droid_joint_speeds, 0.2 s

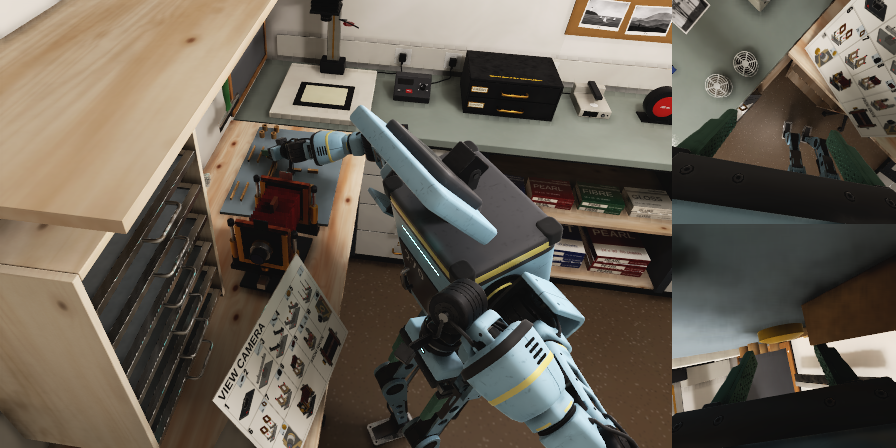R joints 145 114 -143 67 11 -35 -93, 210 -944 43, 22 -86 -46, 97 25 0, 70. L joints 144 69 -84 132 115 -104 67, 317 289 353, 26 0 -97, 0 -100 0, 110. Torso joints 480. Base. Camera 647 662 1175, -30 -67 -68, -92 38 3

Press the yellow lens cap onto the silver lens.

[0.34, 0.07, -0.26, -0.13, -0.17, 0.07, 0.00, 0.37, -0.01, 0.01, 0.00, 0.01, -0.01, 0.00, -0.01, 0.00, 0.002, 0.000, 0.000, 0.00]
